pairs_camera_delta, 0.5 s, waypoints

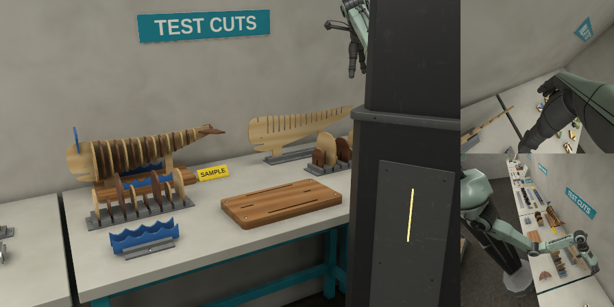R 486 -307 1506, 5 95 31, 63 -27 73, 115, tips 19 -13 148, 27 125 149, 5 126 150, -16 126 145. Base. Camera 1307, -5 -95 -31

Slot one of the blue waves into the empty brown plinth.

position x=-2 y=+1 z=-2 rotation rx=+0.1 ry=+0.0 rz=-0.1 | base forward=-92 left=-11 turn_left=+13.9
